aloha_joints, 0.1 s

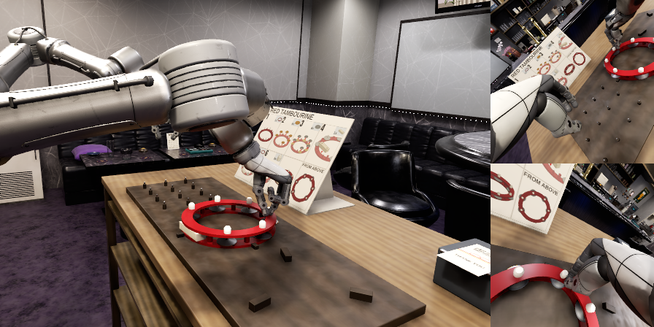R joints 97 42 -90 82 -112 74 -94, 713 -91 61, 0 0 -100, 94 -35 0, 0, tips 17 40 134, 19 50 133, 7 47 75, -11 44 66. L joints 118 91 -110 134 80 -48 52, 557 274 194, 0 0 -100, -94 34 0, 27, tips 15 -29 134, 25 -72 135, 6 -72 135, -11 -44 71. Torso joints 584. Camera 283 -794 376, 44 87 -24, 89 -45 3
[2.056, 1.596, -1.913, 2.344, 1.395, -0.846, 0.906, 0.26, 0.015, -0.029, 0.134, 0.025, -0.072, 0.135, 0.006, -0.072, 0.135, -0.011, -0.044, 0.071, 1.691, 0.739, -1.569, 1.434, -1.962, 1.285, -1.641, 0.00, 0.017, 0.040, 0.134, 0.019, 0.050, 0.133, 0.007, 0.047, 0.075, -0.011, 0.044, 0.066, 0.584]

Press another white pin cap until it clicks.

[2.056, 1.591, -1.913, 2.335, 1.403, -0.846, 0.900, 0.26, 0.015, -0.029, 0.135, 0.025, -0.072, 0.135, 0.006, -0.072, 0.135, -0.010, -0.043, 0.071, 1.671, 0.721, -1.582, 1.425, -1.969, 1.278, -1.639, 0.00, 0.019, 0.056, 0.129, 0.021, 0.043, 0.130, 0.007, 0.047, 0.072, -0.011, 0.044, 0.063, 0.583]
